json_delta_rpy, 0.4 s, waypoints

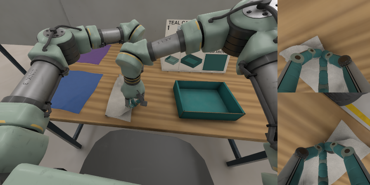R 393 80 851, 0 0 -100, -10 100 0, 0, tips 0 -4 147, 7 5 147, -8 2 147. L 593 105 850, 0 0 -100, 14 -99 0, 0, tips 0 4 148, 10 -7 147, -6 -5 147. Base. Head 9 49. Camera 104 13 1273, 65 10 -75, 15 -99 0

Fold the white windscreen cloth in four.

{"right": {"position": {"x": 0.3, "y": 8.6, "z": 10.1}, "grip": 0.01, "thumb": {"thumb_x": 0.0, "thumb_y": 12.2, "thumb_z": -6.5}, "index": {"index_x": -15.3, "index_y": -9.5, "index_z": -9.7}, "middle": {"middle_x": 15.8, "middle_y": -6.6, "middle_z": -9.0}}, "left": {"position": {"x": 0.1, "y": 8.3, "z": 9.9}, "rotation": {"roll": 0.0, "pitch": 0.1, "yaw": 0.0}, "thumb": {"thumb_x": 0.0, "thumb_y": -14.3, "thumb_z": -7.7}, "index": {"index_x": -14.9, "index_y": 9.6, "index_z": -8.8}, "middle": {"middle_x": 14.5, "middle_y": 9.4, "middle_z": -9.7}}, "head": {"pan": 0.2, "tilt": 0.0}}
